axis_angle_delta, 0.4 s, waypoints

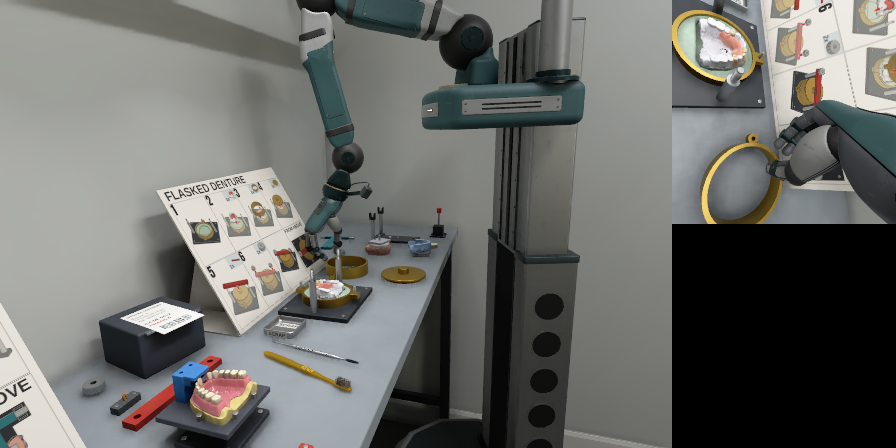R 384 7 61, -20 -26 -95, 89 35 -29, 19, tips 15 30 124, 21 64 126, 4 64 125. Base. Camera 314 1044 364, 5 -97 -22, -100 -4 -4

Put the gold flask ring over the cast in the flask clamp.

position: 0.1 0.0 -0.4; rotation: 0.56 -0.08 -0.83 0.1; gripper: 2.0; thumb: 0.0 -0.1 0.0; index: 0.0 0.0 0.0; middle: 0.0 0.0 0.0
base: 0.0 0.0 0.0
